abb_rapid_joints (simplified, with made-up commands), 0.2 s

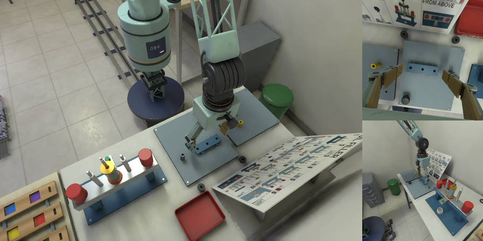R joints 9 46 96 0 38 -9, 844 -124 50, 0 0 -100, 0 -100 0, 138. Torso joints 153. Base. Camera 1126 -412 764, -48 28 -83, 51 86 0
MoveAbsJ [8.6,45.7,95.9,-0.1,38.4,-8.7], v10, fine, tool0;
g_MoveTo 138.2;
Set_torso [153.4];
Set_base [0.0,0.0,0.0];

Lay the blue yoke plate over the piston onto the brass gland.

MoveAbsJ [8.7,46.6,96.0,-0.1,37.4,-8.7], v80, fine, tool0;
